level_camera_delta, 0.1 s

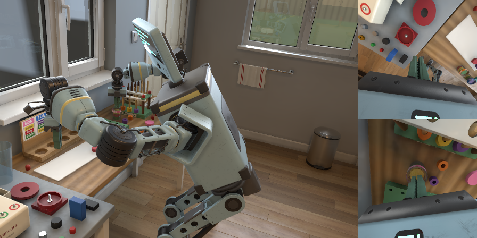R -322 745 1883, 0 100 0, 99 0 16, 4. L -377 558 1006, 0 100 -1, -5 1 100, 3. Base. Camera 832, 3 39 92, 100 -9 0

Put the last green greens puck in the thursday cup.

R496486478500498500503 L500500500500500500504 B500500500
